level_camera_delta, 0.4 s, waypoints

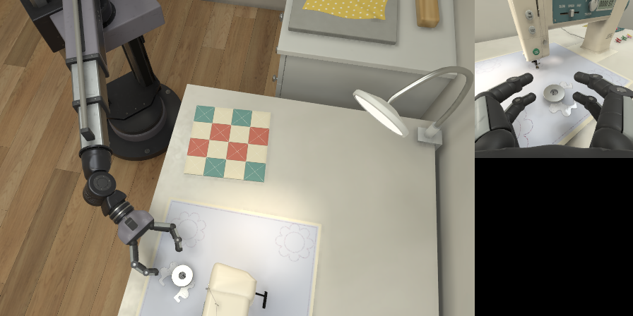R -186 977 176, 69 31 -66, -69 0 -72, 61, tips 18 -39 140, 18 39 140, -18 39 140, -18 -39 140. Camera 1060, -1 91 42, 100 1 0

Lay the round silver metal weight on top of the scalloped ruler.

R440492558497500497501t500500500i500500500m500500500r500500500
